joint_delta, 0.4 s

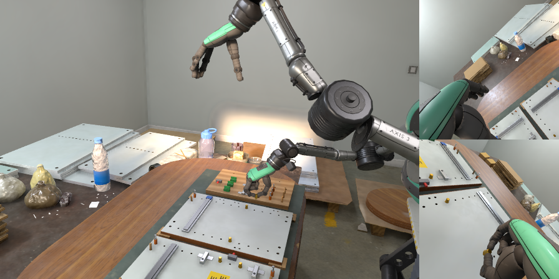R joints 37 31 -43 94 40 -63 10, 541 -99 291, 4 1 -100, 87 50 4, 0, tips 18 35 106, 19 55 108, 7 44 66, -10 42 59, -22 41 54. L joints 108 14 -49 50 52 -103 25, 597 142 768, 0 0 -100, -100 0 0, 96, tips 15 12 123, 21 -106 124, 4 -106 125, -13 -107 122, -28 -104 102. Torso joints 408. Base. Camera 247 919 884, 41 -85 -33, -90 -44 2

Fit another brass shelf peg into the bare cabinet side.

R501378439490351467624500t501503499i501497498m500500500r500500500l501500500 L500500500501500500500500 B500500500
